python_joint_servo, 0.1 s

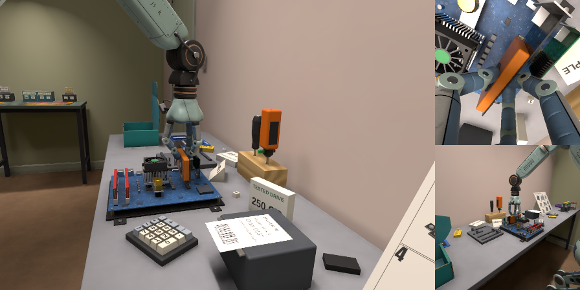R joints -18 21 103 -5 47 21, 442 145 100, 0 -1 -100, 100 1 0, 8, tips 0 -19 145, 2 6 145, -8 6 142. Torso joints 214. Base. Camera 293 -525 303, 33 91 -25, 94 -33 4
arm.servo_j([-0.314, 0.364, 1.795, -0.090, 0.817, 0.363])
arm.gripper.move(0.008)
arm.move_thumb(0.000, -0.019, 0.145)
arm.move_index(0.002, 0.006, 0.145)
arm.move_middle(-0.008, 0.006, 0.142)
torso.move(0.214)
base.move(0.000, 0.000, 0.000)

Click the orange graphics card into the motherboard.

arm.servo_j([-0.312, 0.360, 1.808, -0.085, 0.800, 0.358])
arm.gripper.move(0.025)
arm.move_thumb(0.000, 0.010, 0.128)
arm.move_index(-0.027, -0.017, 0.113)
arm.move_middle(0.017, -0.010, 0.120)
